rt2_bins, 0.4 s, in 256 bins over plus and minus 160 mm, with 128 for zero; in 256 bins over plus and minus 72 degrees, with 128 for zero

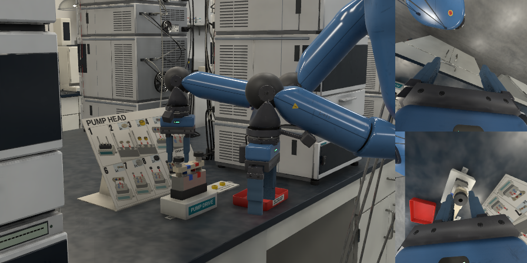R 598 -52 171, 0 0 -100, 96 28 0, 36. L 264 287 182, 0 0 -100, 0 100 0, 94. Base. Camera 16 1274 506, 36 -92 -18, -93 -37 0

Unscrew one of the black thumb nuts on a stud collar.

0 128 128 128 128 128 105 255 128 128 128 128 128 128 0 128 128 128
